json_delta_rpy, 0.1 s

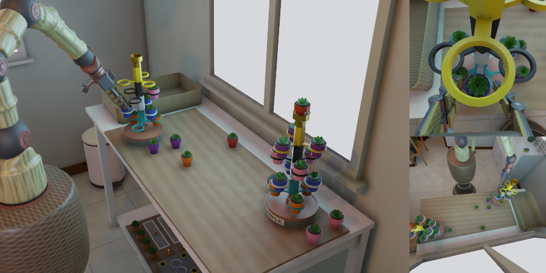R 632 176 187, 45 -21 -87, -41 -91 1, 60. Base. Camera -471 -1129 992, 68 54 -50, 61 -79 -2

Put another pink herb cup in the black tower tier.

{"arm": {"position": {"x": -0.7, "y": -0.7, "z": 0.1}}}
